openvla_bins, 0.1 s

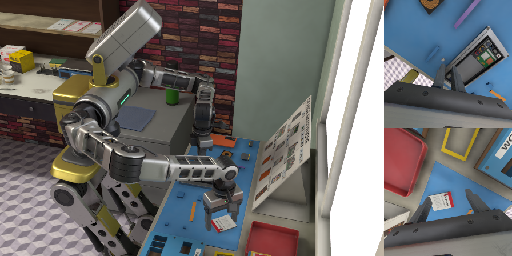R 92 293 1315, -2 85 53, -90 21 -37, 82. L 35 120 1598, -2 85 53, 26 51 -82, 15. Base. Camera 994, 2 -85 -53

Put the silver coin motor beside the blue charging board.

128 128 128 128 128 128 190 128 128 131 128 150 142 36 128 128 128
